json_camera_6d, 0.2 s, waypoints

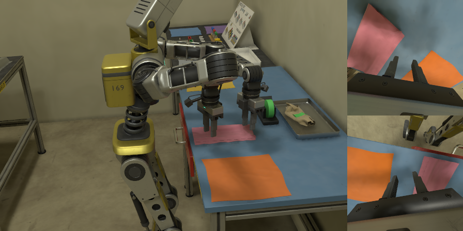R 139 60 1532, 4 90 44, -47 -38 80, 40. L 294 36 1564, 1 91 41, 47 36 -81, 36. Base. Camera 1713, -6 -90 -44
{"right": {"position": [0.139, 0.060, 1.532], "rotation": [-0.884, 0.234, -0.403, -0.465, -0.375, 0.802], "gripper": 0.040}, "left": {"position": [0.294, 0.036, 1.564], "rotation": [0.883, -0.201, 0.424, 0.469, 0.363, -0.805], "gripper": 0.036}, "base": [0.000, 0.000, 0.000]}

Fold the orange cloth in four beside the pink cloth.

{"right": {"position": [0.168, 0.099, 1.463], "rotation": [-0.715, 0.350, -0.606, -0.697, -0.287, 0.657], "gripper": 0.040}, "left": {"position": [0.279, 0.057, 1.543], "rotation": [0.715, -0.278, 0.641, 0.699, 0.275, -0.661], "gripper": 0.036}, "base": [0.000, 0.000, 0.000]}
